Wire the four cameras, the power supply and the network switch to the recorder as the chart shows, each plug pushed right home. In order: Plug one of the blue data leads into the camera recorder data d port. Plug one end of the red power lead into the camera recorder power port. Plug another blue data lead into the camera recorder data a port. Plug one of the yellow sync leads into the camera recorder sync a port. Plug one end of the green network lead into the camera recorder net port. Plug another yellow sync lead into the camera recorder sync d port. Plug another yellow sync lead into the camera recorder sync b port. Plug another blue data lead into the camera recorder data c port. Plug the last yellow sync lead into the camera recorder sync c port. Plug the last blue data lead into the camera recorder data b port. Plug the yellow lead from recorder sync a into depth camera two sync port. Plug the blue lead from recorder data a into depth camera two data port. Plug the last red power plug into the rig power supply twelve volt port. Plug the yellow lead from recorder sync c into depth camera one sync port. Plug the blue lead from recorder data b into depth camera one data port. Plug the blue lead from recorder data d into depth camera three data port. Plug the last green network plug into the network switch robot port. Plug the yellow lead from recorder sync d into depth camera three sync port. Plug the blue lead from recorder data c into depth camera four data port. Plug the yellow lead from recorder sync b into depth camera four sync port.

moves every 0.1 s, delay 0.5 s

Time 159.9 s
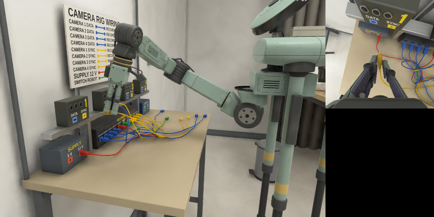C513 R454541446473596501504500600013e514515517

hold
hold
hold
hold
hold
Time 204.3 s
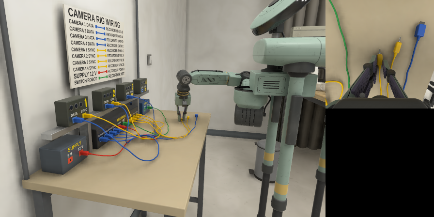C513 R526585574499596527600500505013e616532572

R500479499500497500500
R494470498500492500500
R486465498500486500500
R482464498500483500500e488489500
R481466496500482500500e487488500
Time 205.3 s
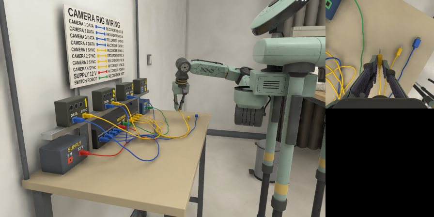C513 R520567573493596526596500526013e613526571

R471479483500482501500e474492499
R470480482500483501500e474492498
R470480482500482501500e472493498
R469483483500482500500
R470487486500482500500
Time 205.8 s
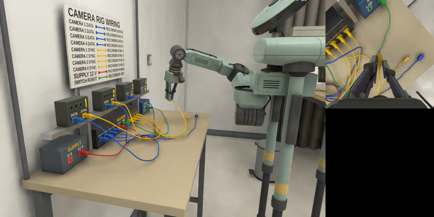C513 R508552567485596523582499557013e602522571

R469493490500483501500
R468498493500482501500
R468506497500483501500e475507499
R470512501500485501500e479508499
R475512502500488501500
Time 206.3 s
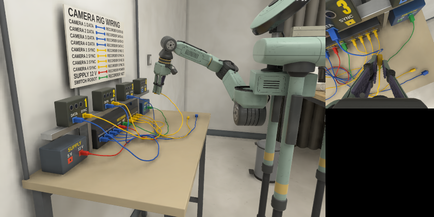C513 R491542558478596516559500581013e586518571

R482509502501491501500
R490505502501495500500
hold
hold
hold
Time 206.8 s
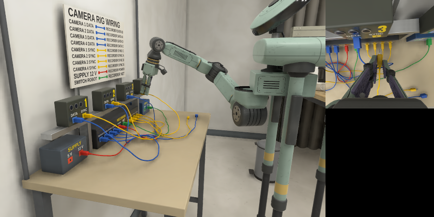C513 R475544556474596508532500595013e572521570

hold
hold
hold
hold
R497500501
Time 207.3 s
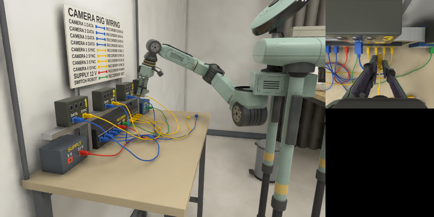C513 R471545556474596507526500597013e568523570

R494501502500499499500
R492501502
R492500502
R492500502
R492500502
R491500502
R491500503
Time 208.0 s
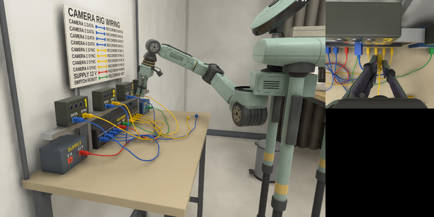C513 R470545557474596507525500597013e567523569

R490500503
R490500503
hold
R495501502
hold
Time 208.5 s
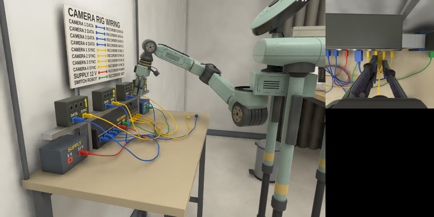C513 R466545558475597507525499597013e563523568

hold
hold
R498501501
R501501500
Re506499502
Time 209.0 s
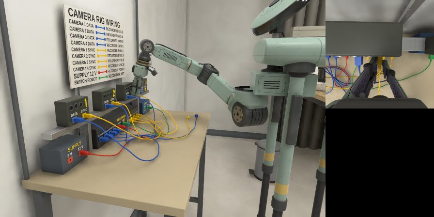C513 R464545558476597507525499597013e560523567

R501500500
hold
hold
R501500500500500500515
R501500500500500500509
hold
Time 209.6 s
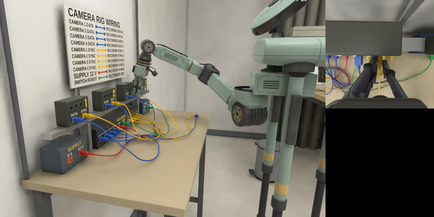C513 R464546558474596507525499597013e561523568

hold
R502495499
R506485498
R515478502500504500534
R528479508499509500500e522487501
R537485515500514500500
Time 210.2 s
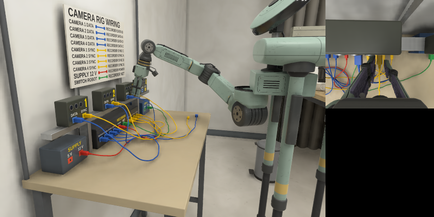C513 R464546558474596507525499597022e562523568

R540492518500517500500
R541499520500519500500
R541504519500519499500e538498504
R540508518500519499500e538499503
R540512517500519499500e538502502
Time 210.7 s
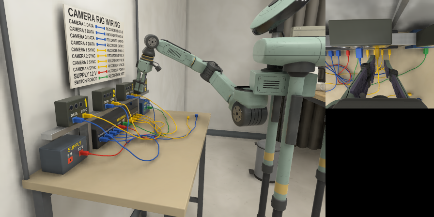C513 R471538559475596509531500595025e566519568

R540516515499519500500e537506502
R540519514499519500500e537506500
R539521514500519499500
R538522514500519499500
R539522514500519499500
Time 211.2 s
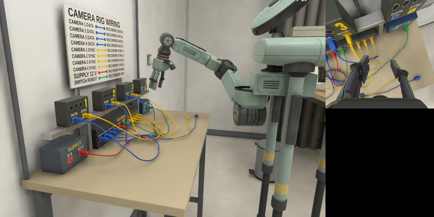C513 R492538569478596517561499579056e587518570

R539520514500519500500
R538521514499519500500e533508493
R538522514499519500500e532507491
R537524515500519499500e529508491
R535525516500519499500e527508491
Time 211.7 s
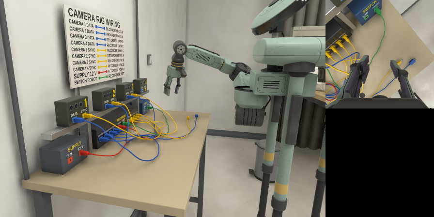C513 R514548577485596524585500553056e607522570

R533526517500519500500e524510492
R531528518500519500500e521512493
R527526516500517499500
R520520512500513499500
R512512507500508500500
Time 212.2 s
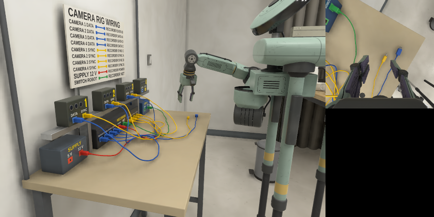C513 R534560585494596527598500520056e624527567

R505505503
hold
hold
hold
hold
